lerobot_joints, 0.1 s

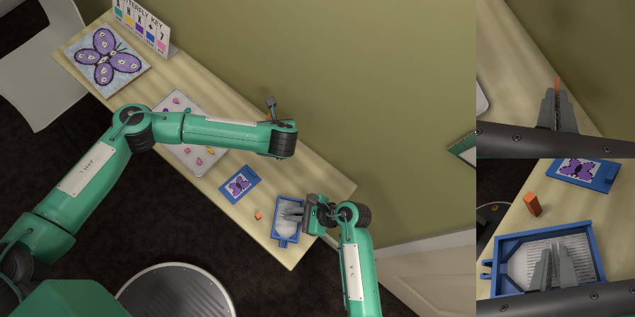R joints 57 30 -62 80 -77 84 -78, 591 -72 23, -34 61 -72, 87 49 0, 11. L joints 78 17 -85 74 -141 96 101, 769 151 85, 45 46 -76, 72 -69 0, 4. Torso joints 586. Base. Camera 355 -78 1006, 26 23 -94, 66 -75 0
{"right_j1.pos": 56.5, "right_j2.pos": 29.9, "right_j3.pos": -61.6, "right_j4.pos": 80.4, "right_j5.pos": -77.0, "right_j6.pos": 83.9, "right_j7.pos": -77.9, "right_grip.pos": 10, "left_j1.pos": 77.7, "left_j2.pos": 17.4, "left_j3.pos": -85.1, "left_j4.pos": 73.8, "left_j5.pos": -141.2, "left_j6.pos": 96.1, "left_j7.pos": 101.2, "left_grip.pos": 3, "t1.pos": 586.2, "forward.pos": 0.0, "left.pos": 0.0, "turn_left.pos": 0.0}

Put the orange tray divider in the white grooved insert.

{"right_j1.pos": 56.5, "right_j2.pos": 29.9, "right_j3.pos": -61.6, "right_j4.pos": 80.5, "right_j5.pos": -77.0, "right_j6.pos": 84.0, "right_j7.pos": -77.8, "right_grip.pos": 29, "left_j1.pos": 77.7, "left_j2.pos": 17.4, "left_j3.pos": -85.1, "left_j4.pos": 73.8, "left_j5.pos": -141.2, "left_j6.pos": 96.1, "left_j7.pos": 101.2, "left_grip.pos": 0, "t1.pos": 586.1, "forward.pos": 0.0, "left.pos": -0.1, "turn_left.pos": 0.0}
